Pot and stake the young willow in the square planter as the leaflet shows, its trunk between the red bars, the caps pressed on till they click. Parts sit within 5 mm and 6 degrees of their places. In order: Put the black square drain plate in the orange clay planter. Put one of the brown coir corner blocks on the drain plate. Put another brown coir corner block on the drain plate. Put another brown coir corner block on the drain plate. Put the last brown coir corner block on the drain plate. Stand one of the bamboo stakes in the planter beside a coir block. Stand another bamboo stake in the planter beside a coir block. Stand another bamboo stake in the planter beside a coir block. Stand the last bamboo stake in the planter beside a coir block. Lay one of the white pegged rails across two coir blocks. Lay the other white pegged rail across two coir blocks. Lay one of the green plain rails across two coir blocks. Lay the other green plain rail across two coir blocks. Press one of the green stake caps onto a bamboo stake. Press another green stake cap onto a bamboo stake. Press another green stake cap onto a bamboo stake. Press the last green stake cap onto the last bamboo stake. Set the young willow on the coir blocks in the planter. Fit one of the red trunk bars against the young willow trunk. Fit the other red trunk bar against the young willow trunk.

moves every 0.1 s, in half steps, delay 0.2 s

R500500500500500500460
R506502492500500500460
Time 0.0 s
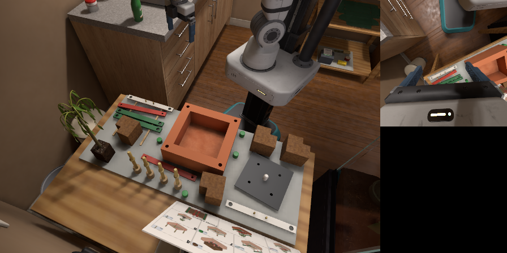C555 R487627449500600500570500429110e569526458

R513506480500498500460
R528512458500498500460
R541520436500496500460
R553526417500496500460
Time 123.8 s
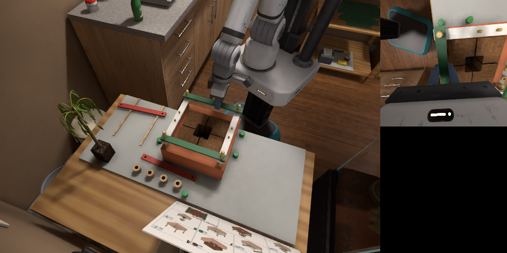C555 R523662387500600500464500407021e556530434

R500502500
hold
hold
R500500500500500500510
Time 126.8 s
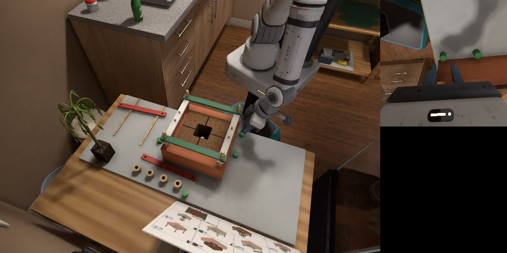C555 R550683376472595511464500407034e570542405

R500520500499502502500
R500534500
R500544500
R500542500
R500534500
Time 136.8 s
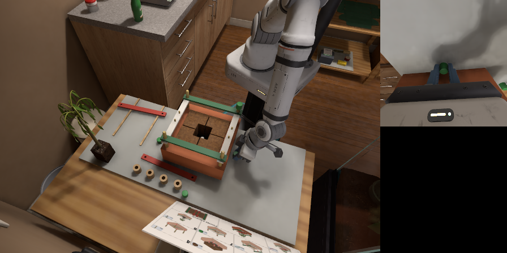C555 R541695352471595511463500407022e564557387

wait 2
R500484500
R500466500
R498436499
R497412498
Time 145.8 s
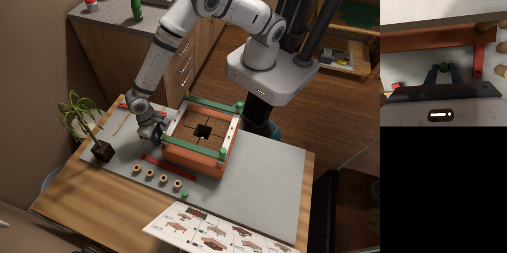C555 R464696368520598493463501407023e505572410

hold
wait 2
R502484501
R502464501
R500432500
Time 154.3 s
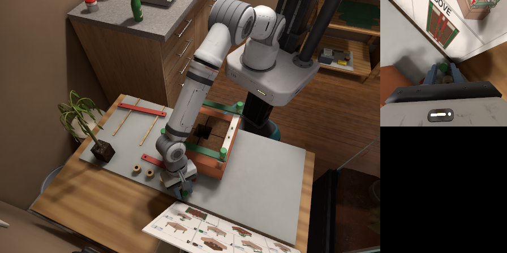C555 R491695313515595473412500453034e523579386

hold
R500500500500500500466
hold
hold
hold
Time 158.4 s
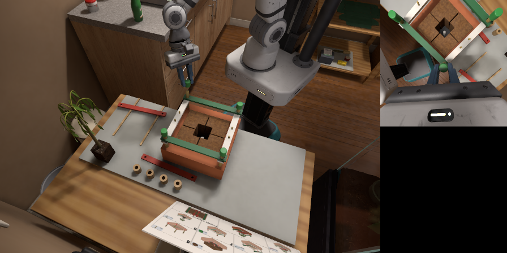C555 R494645399515595473412500453021e549529446

R497528500
R500524500
R500518500
R500514500500498500500
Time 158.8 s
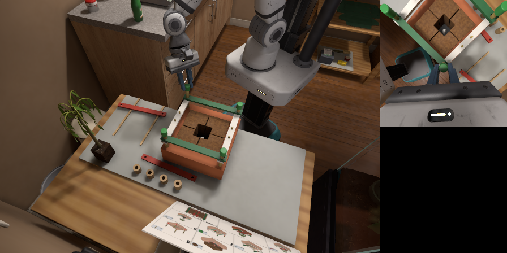C555 R494651399515595473412500453021e545531444

R500516500
R500516500
R502516501
R500516500
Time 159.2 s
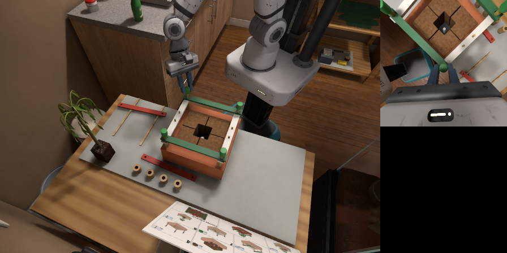C555 R494654399515595473412500452021e543532443

R500520500
hold
R503516500
hold
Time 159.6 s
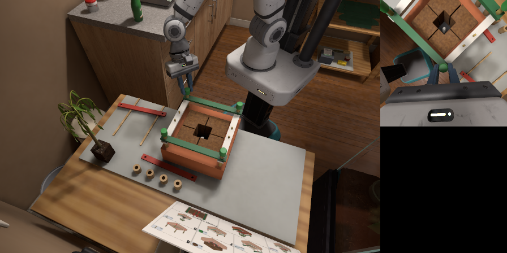C555 R493655399515595472412500452021e541532443

hold
hold
R500504500
R501496498500500500510
R501494498500500500509
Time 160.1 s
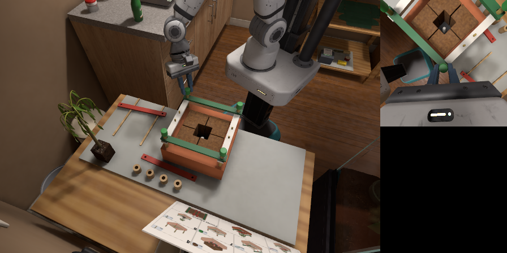C555 R494655399515595473412500452021e542532443

hold
hold
R499498502
R498486503
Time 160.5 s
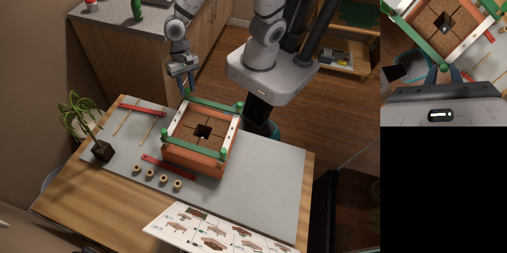C555 R494655399515595473412500452030e542532443

R496470505500500500506
R491452508503496502500
R482442513508486503500
R456444526515468510500
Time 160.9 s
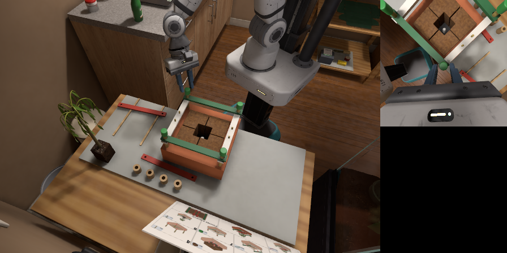C555 R493649400514595473413500451033e546530445

R430454536522452517500
R415462542524442521500
R411466544523438526500
R408468545520438529500
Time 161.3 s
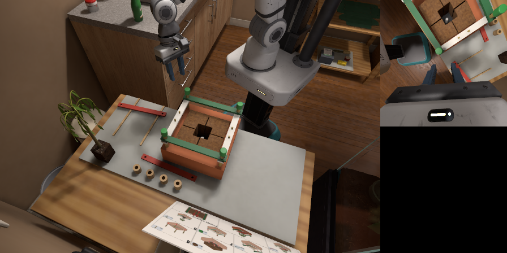C555 R480639406510599490432499427036e545531446

R408470542518438532500
R407470536514438534500
R409468528511438534500
R413466513507438536500
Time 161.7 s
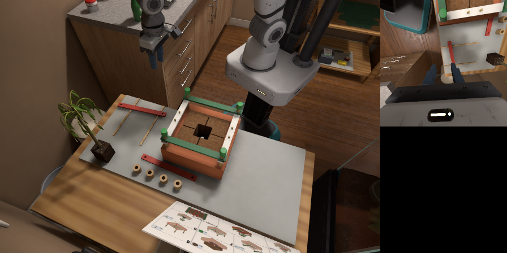C555 R462632415489599503470499405036e544531446

R420466495503438535500
R426466474497438536500
R431466458494438536500
R437464437490438535500
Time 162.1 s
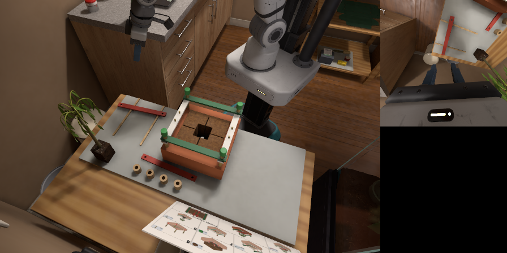C555 R445625415466594495514500401036e544531448

R444464422487438533500
R452466416484440530500
R455466416480442528500
R458470418477444525500
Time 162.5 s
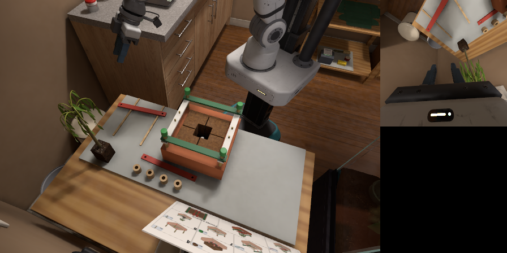C555 R433618400453583469555500416036e541532447

R458472415474444523500
R462492416471446520500
R464518420471448518500
R472554439477458513500
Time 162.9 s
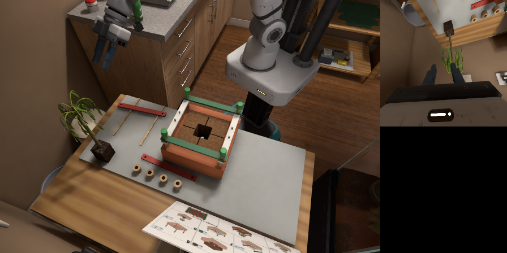C555 R425613383459568439583500444036e530537445

R483586464487474507500
R494608485492490504500
R498614496
R498616496
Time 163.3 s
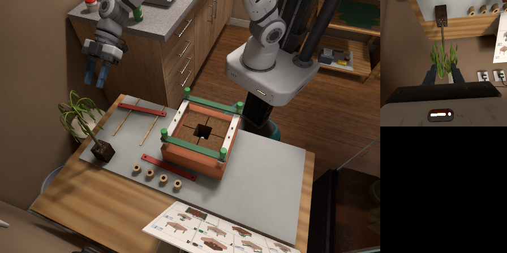C555 R420628375469558425593501463036e515547441

R497614488500500500500
R491610473
R484600456
R480584448
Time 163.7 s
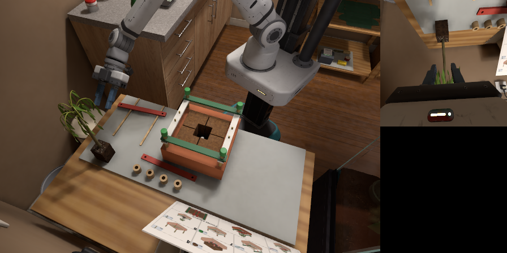C555 R419652372469558424593501463036e504557437

R480564448
R484542456
R489526468
R495512483
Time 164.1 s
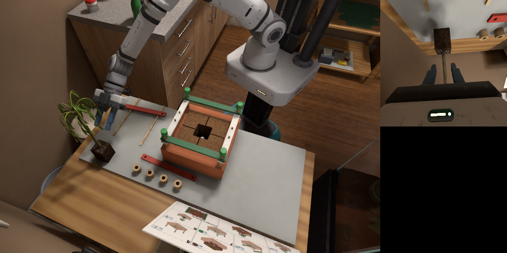C555 R415666361470558424593500463036e496569429

hold
hold
R499498502
hold
hold
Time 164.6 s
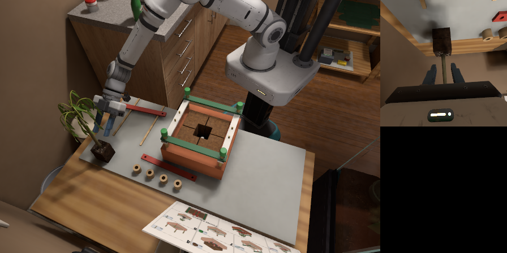C555 R414668359469558424593500463036e495571428

R501500498
R498506493
R494512485498500499500
R488520473
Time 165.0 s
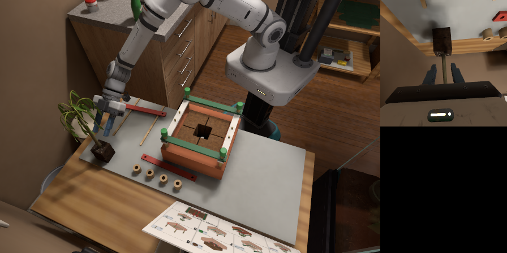C555 R414669358469558424593500463036e495571428

R486524466
R488524467
R491518475
R494510482
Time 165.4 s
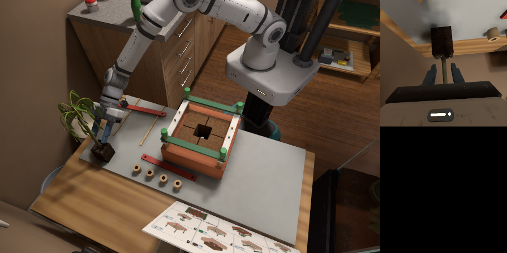C555 R411673353470557424593500463036e493578424

R494508488
hold
R500502497
hold
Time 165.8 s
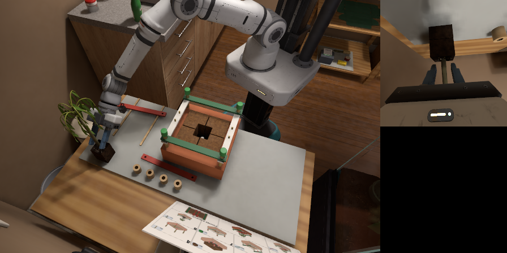C555 R410675350470557424593500463036e492581422

R500500500500500500464
hold
hold
R502498501
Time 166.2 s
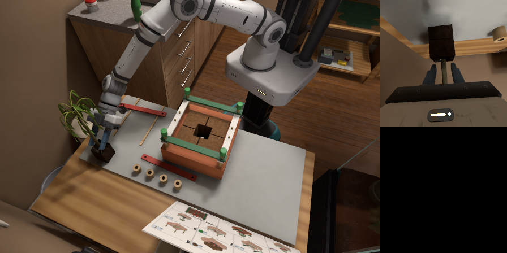C555 R410675350470557424593500463034e492581422

hold
hold
hold
hold
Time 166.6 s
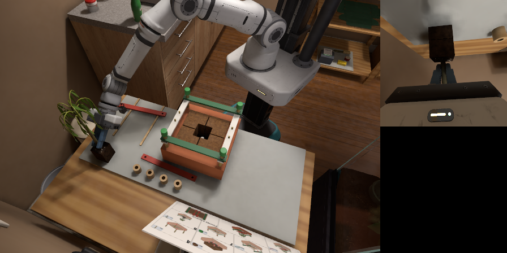C555 R410675350470557424593500463011e492580422

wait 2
R500486500
R502468501500498500500
R510438503500496500500
R521416509500490500500
R540404517500482500500
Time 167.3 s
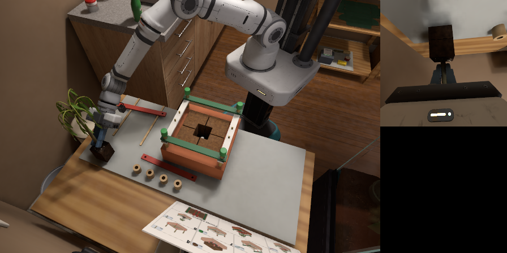C555 R410671350470557424593500464011e494576423

R559410526500472500500
R576422533500464500500
R591438537500458500500
R601452540498452499500
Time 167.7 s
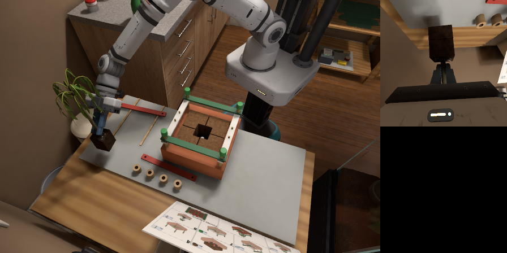C555 R420653354482557420597500477011e501563429

R606462543498450499500
R610468541500448500500
R614468537500446500500
R617468529501446498500
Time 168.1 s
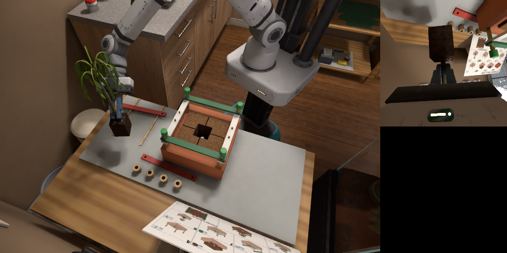C555 R441643362508557418599500510011e507554435

R618470522501446498500
R620470513500446500500
R619470508498446499500
R617470501498446499500
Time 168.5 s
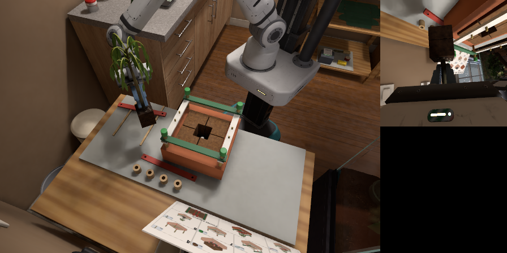C555 R465637367537558428589500546011e514548436

R616472495498448499500
R616480490500448500500
R616496490501448498500
R601524491501452498500
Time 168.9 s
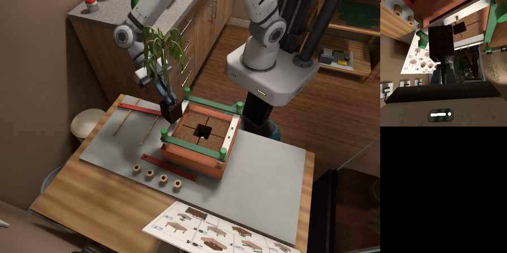C555 R489631367561558446566500575011e522544432

R585552493498460499500
R555568495498474499500
R529566495500488500500
R511550499500496500500
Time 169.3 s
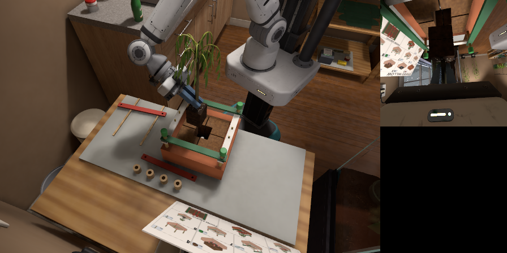C555 R508638365575557467540500592011e523547424

R504530501500498500500
R502514501
hold
hold
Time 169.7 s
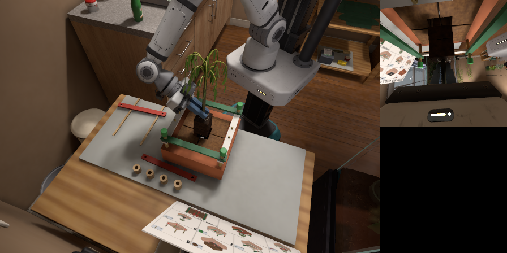C555 R511647364576557470537500593011e521550421

hold
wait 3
R499506502
R500514503
R502518501
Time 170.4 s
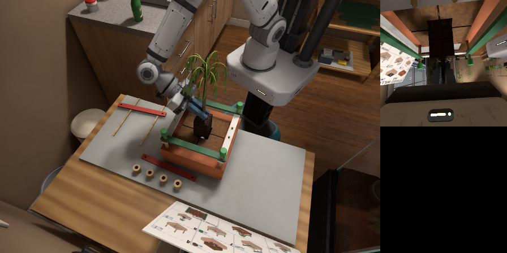C555 R511648364576557470537500593011e520550421

R500516500
R500518500
R500524500
R500534500
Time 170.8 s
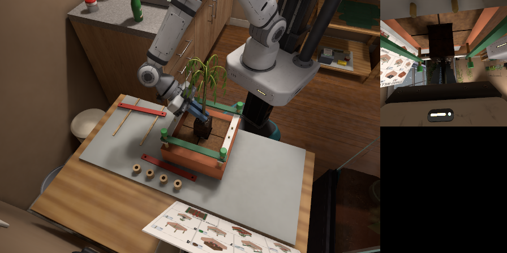C555 R511651365576557470537500593011e519552419

R500542500
R500546500
R500546500
R500544500
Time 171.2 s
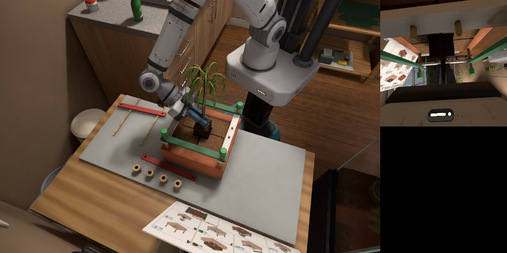C555 R511659365576557470537500593011e515556417

R500538500
R500528500
R502518501
R500508503
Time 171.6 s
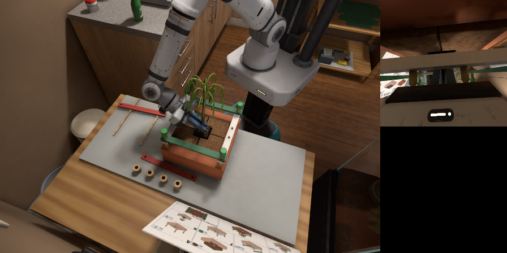C555 R511668364576557470537500593011e512561414

hold
hold
hold
R500500500500500500510
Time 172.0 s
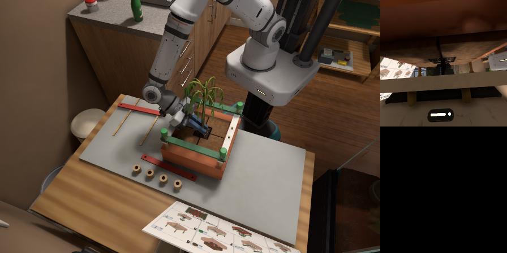C555 R511670365576557470537500593011e511562414

R500500500500500500509
hold
hold
R500498500
R489490504
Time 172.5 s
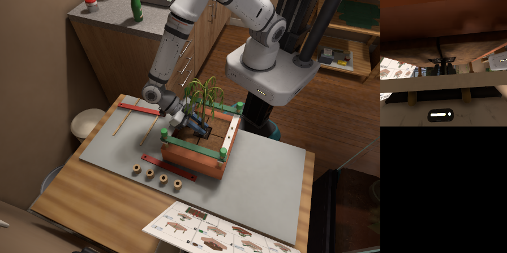C555 R511670365576557470537500593020e511562414

R474480510
R452464518
R434448525
R426438528
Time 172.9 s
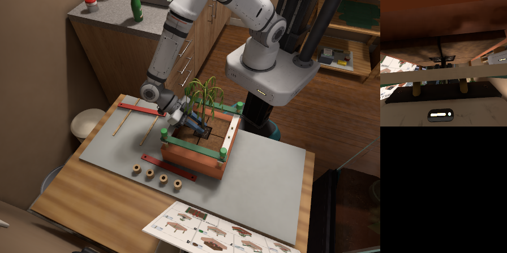C555 R507667366576557470537500593020e510561417

R432436528500500500512
R452438513500500503500
R465444495502500507500
R457456471508500516500
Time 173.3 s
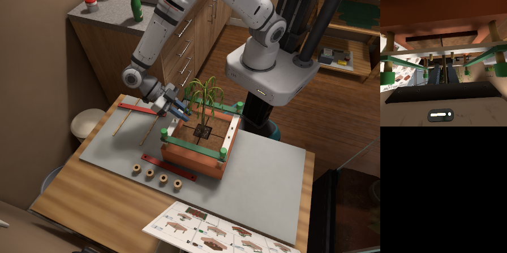C555 R493654372576558470537500593020e509558423

R436470449512502527500
R423482436512504533500
R420492434513504536500
R419516435514504537500
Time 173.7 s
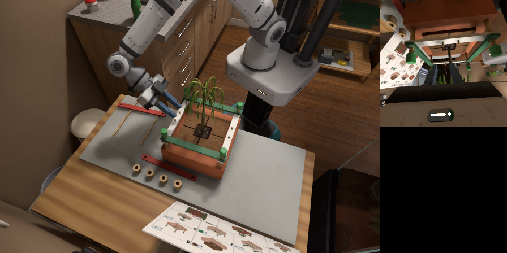C555 R482646364567570473538500593032e511558420

R422542438514504534500
R436574449512504527500
R453596463508502522500
R470610476504502514500
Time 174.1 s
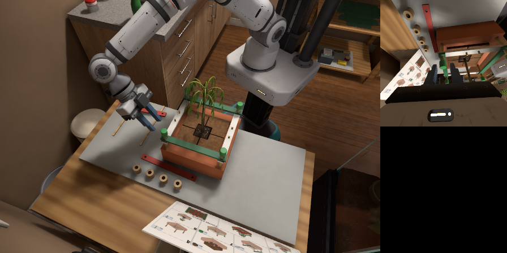C555 R465651352547586480540500592032e507567412

R481610485503502510500
R489600494
R495582496500500503500
R498556499
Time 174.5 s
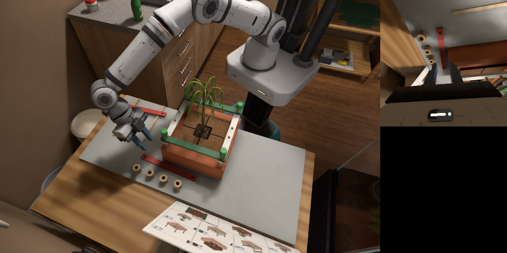C555 R459672347539590483541500591032e502579406

R500534500
R502514501
hold
R500500500
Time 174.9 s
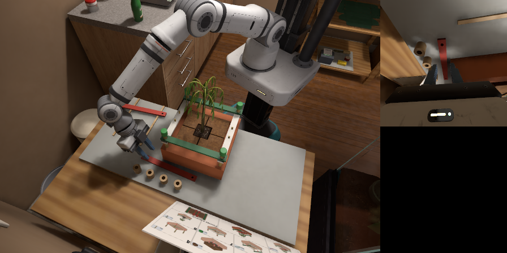C555 R459683347539590483541500591032e501584404

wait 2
R500508500
R500520500
R500536500
R501544498502502501500
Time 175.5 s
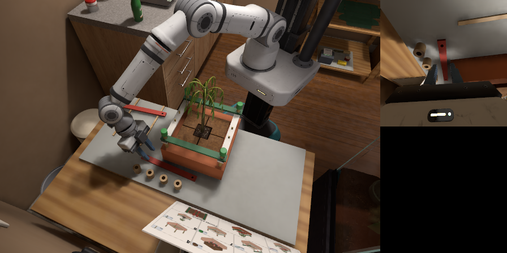C555 R459684347539591483541500591032e500585404

R501542498
R500532500
R500524500
R500516500
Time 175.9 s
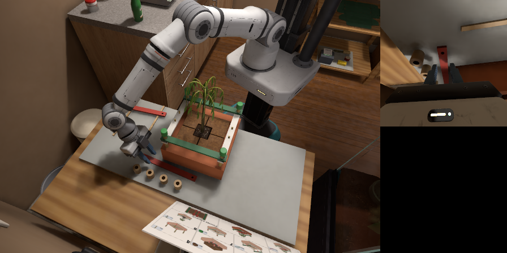C555 R459693347538591483542499591032e499590403

R502510501
hold
hold
R500498500500500500468
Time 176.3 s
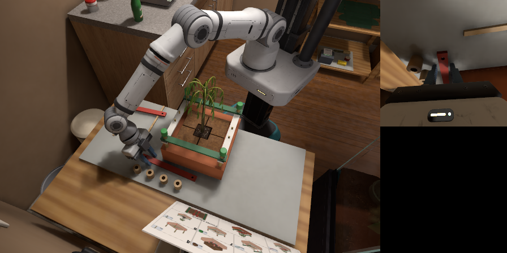C555 R459696347538591483542500591032e498591402

hold
hold
hold
hold
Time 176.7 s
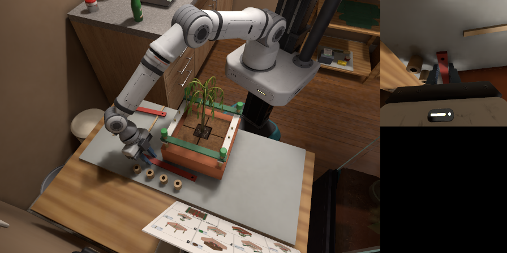C555 R459696347538591483542500591022e498591402

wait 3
R500486500
R500466500
R502436501
R503414500
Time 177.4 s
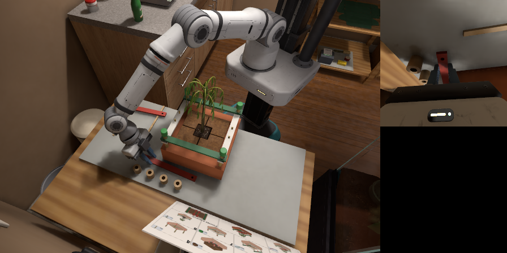C555 R459694347538591483542500591021e499589403

R507396498
R508390496500498500500
R512388494
R517390491
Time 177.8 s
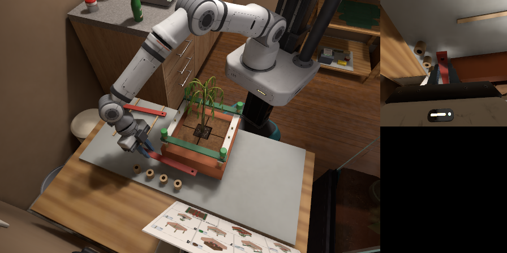C555 R460676346538591483542500591021e504577406

R530396485500496497500
R543404481
R562424486500494500500
R577444500500494500500
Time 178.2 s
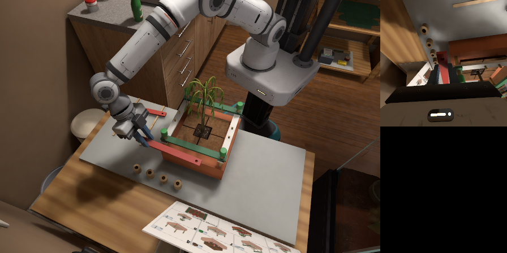C555 R464654344538591483540500592021e511567408

R575472537
R564496571501498498500
R552522589
R544538586
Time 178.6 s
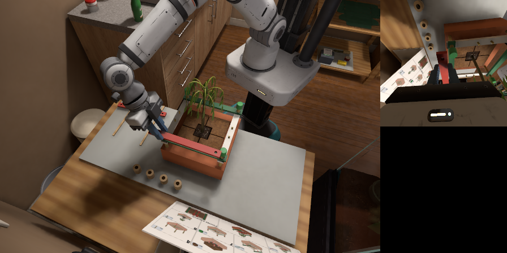C555 R479644347539591484538500593021e522553414

R535546571
R528544555
R520534536
R511522522
